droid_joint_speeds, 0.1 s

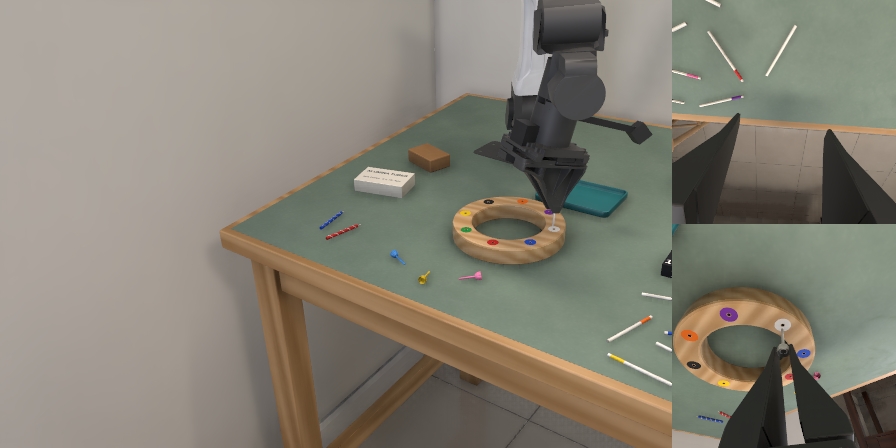R joints 40 5 110 58 104 63, 291 -108 66, 24 -11 -96, 40 92 -1, 11. L joints 0 23 75 80 89 -1, 398 297 127, 3 -2 -100, 3 100 -2, 75. Camera 1073 344 535, -57 -67 -48, -73 68 -9

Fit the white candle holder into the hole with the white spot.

[0.01, 0.00, 0.03, -0.02, 0.00, 0.02, 0.89, 0.00, 0.00, 0.00, 0.00, 0.00, 0.00, 0.00]
